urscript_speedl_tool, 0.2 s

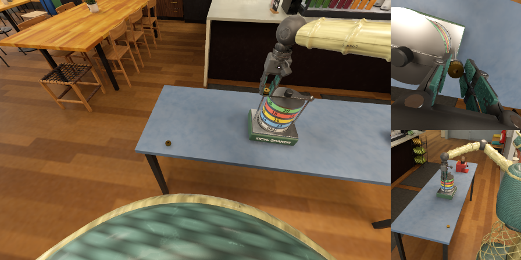R 314 433 593, -1 100 0, -98 -1 19, 28. Base. Camera 701, 0 77 64, 100 0 0

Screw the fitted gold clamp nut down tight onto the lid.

speedl(in_tool([0.000, 0.000, 0.000, 0.00, 0.00, 0.00]), a=5)
rq_move(255)
set_base([0.000, 0.000, 0.00])
